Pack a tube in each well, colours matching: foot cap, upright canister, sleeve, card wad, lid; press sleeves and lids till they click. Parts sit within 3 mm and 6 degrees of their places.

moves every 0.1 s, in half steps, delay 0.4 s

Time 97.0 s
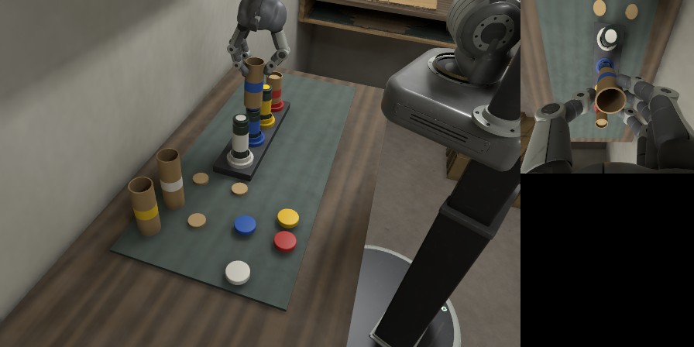C542 R503611478494600501404494527043t500470675i530522676m500537679r470521676e575476450

R500524502500500498500
R498540502499500496500e464518500
R492560501499500494500
R486568502497500491500
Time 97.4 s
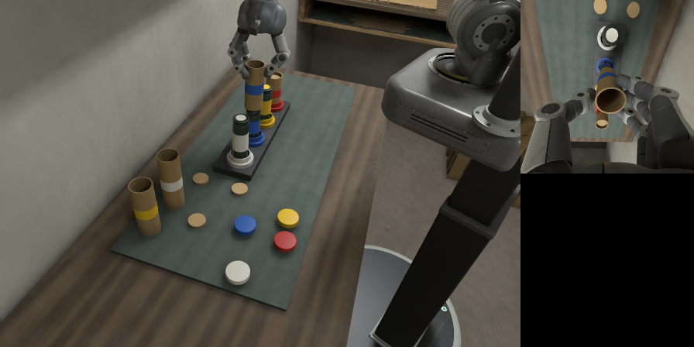C542 R504614478495600502404495527043t500470675i530522676m500537679r470521676e573476450

R488566502496500489500i500498500m500477494r500498499
R497546504
R504528501500500498500
R505516497
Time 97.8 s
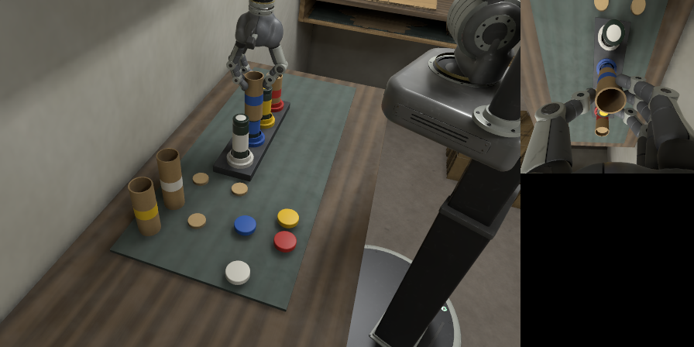C542 R503623478498600502404498527043t500470675i530522676m500537679r470521676e565481451

R502510498
R496506501
R493504503
R495506503
